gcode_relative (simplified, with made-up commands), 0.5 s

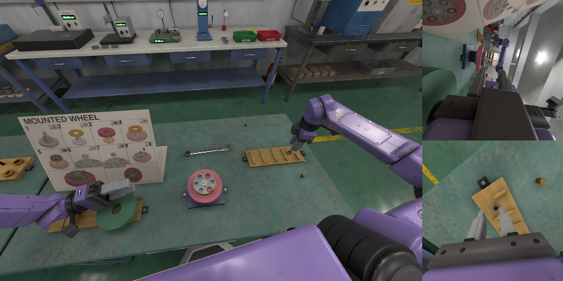R 422 -483 63, 0 0 -100, -88 47 -1, 31. L 371 195 127, 10 -100 0, 0 0 100, 32. Base. Head -14 50. Camera 124 -19 584, 62 -16 -77, -25 -97 0

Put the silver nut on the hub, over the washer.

T1 G91 G1 X-2.0 Y2.2 Z-8.9
